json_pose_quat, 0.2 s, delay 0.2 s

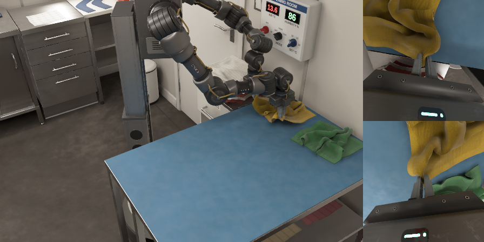R 586 -127 905, 11 4 -99, 90 42 12, 6. L 492 63 904, 10 4 -99, -90 -42 -11, 10. Base. Camera 156 -1637 1959, -2 82 -58, 100 0 -4
{"right": {"position": [0.586, -0.127, 0.905], "rotation": [0.035, 0.536, 0.842, 0.046], "gripper": 0.006}, "left": {"position": [0.492, 0.063, 0.904], "rotation": [0.045, -0.842, 0.537, -0.033], "gripper": 0.010}, "base": [0.000, 0.000, 0.000]}

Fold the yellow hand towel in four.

{"right": {"position": [0.569, -0.152, 0.937], "rotation": [0.059, 0.568, 0.818, 0.071], "gripper": 0.007}, "left": {"position": [0.485, 0.057, 0.935], "rotation": [0.073, -0.818, 0.568, -0.055], "gripper": 0.005}}
